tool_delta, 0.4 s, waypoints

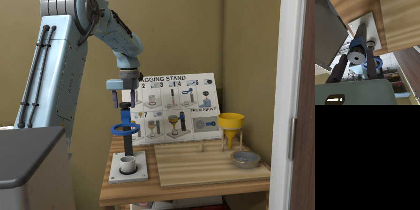R -100 200 873, -1 100 -2, 100 0 -7, 48. Base. Camera 1258, -1 23 97, 100 5 0

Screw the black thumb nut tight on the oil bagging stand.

R518493500499499399499 B500499500
